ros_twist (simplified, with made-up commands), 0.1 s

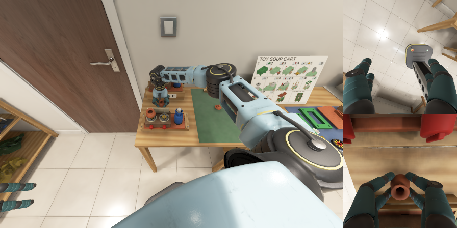R 594 -215 41, 0 0 -100, -47 -88 0, 21, tips 19 -18 131, 19 19 131, -19 20 131, -19 -19 131. L 292 331 258, 0 0 -100, 0 -100 0, 112, tips 19 66 131, 19 -66 131, -19 -66 131, -19 66 131. Base. Head -28 53. Camera 120 -34 593, 53 -29 -80, -47 -88 0

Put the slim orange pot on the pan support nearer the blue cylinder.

right_twist: {linear: {x: -0.054, y: 0.021, z: 0.212}, angular: {x: 0.00, y: 0.00, z: 0.00}}
right_gripper: {position: 0.006}
right_thumb: {thumb_x: 0.000, thumb_y: 0.000, thumb_z: 0.000}
right_index: {index_x: 0.000, index_y: 0.000, index_z: 0.000}
right_middle: {middle_x: 0.000, middle_y: 0.000, middle_z: 0.000}
right_ring: {ring_x: 0.000, ring_y: 0.000, ring_z: 0.000}
left_twist: {linear: {x: 0.000, y: 0.000, z: 0.000}, angular: {x: 0.00, y: 0.00, z: 0.00}}
left_gripper: {position: 0.112}
left_thumb: {thumb_x: 0.000, thumb_y: 0.000, thumb_z: 0.000}
left_index: {index_x: 0.000, index_y: 0.000, index_z: 0.000}
left_middle: {middle_x: 0.000, middle_y: 0.000, middle_z: 0.000}
left_ring: {ring_x: 0.000, ring_y: 0.000, ring_z: 0.000}
cmd_vel: {linear: {x: 0.000, y: 0.000}, angular: {z: 0.00}}
head: {pan: 0.00, tilt: 0.00}
